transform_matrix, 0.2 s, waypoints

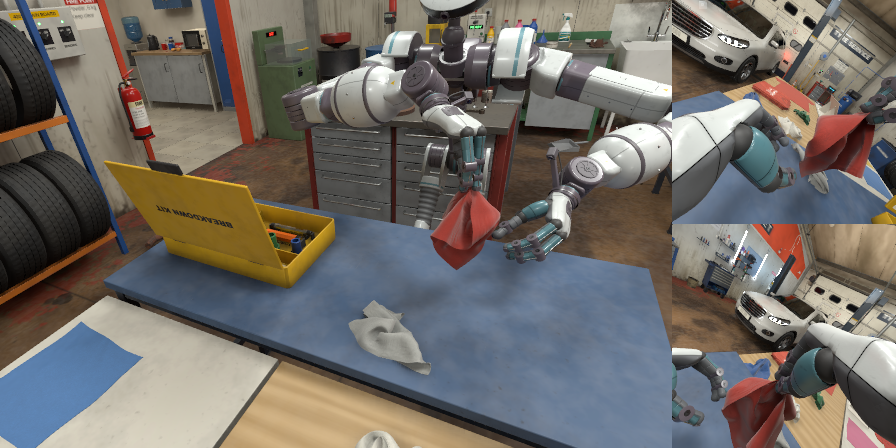R 809 192 318, 33 26 -91, 73 54 42, 0, tips 21 48 155, 31 65 155, 6 60 153. L 761 279 168, 46 -78 -43, -86 -50 -1, 41, tips 21 -27 153, 30 -88 155, 6 -88 154. Base. Camera 1564 294 668, -76 -41 -51, -44 89 -7
right matrix: -0.602 0.726 0.332 0.809 0.798 0.544 0.259 0.192 0.008 0.421 -0.907 0.318; gripper: 0.000; thumb: 0.021 0.048 0.155; index: 0.031 0.065 0.155; middle: 0.006 0.060 0.153
left matrix: 0.211 -0.864 0.457 0.761 -0.371 -0.503 -0.780 0.279 0.904 -0.005 -0.427 0.168; gripper: 0.041; thumb: 0.021 -0.027 0.153; index: 0.030 -0.088 0.155; middle: 0.006 -0.088 0.154
base: 0.000 0.000 0.000

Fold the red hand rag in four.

right matrix: -0.602 0.726 0.332 0.809 0.798 0.544 0.260 0.193 0.008 0.421 -0.907 0.319; thumb: 0.023 0.073 0.147; index: 0.029 0.050 0.150; middle: 0.006 0.057 0.152
left matrix: 0.209 -0.864 0.458 0.771 -0.371 -0.503 -0.781 0.262 0.905 -0.006 -0.426 0.159; middle: 0.006 -0.089 0.154
